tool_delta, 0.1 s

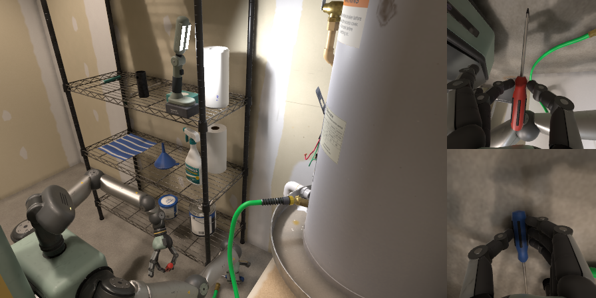R 65 1331 1018, 20 98 1, -22 5 -97, 23, tips 0 -22 145, 23 15 146, 0 19 147, -23 20 147. L -257 1101 893, 25 75 -61, 88 9 47, 21, tips 0 19 144, 23 -77 145, 0 -19 146, -23 -78 145. Camera 1355, 0 48 88, 100 0 0

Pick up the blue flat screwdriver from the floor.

R500500501500500500507t500496500i500505500m500503500r500504500 L500500500500500500485t500472486m500541476r500500500
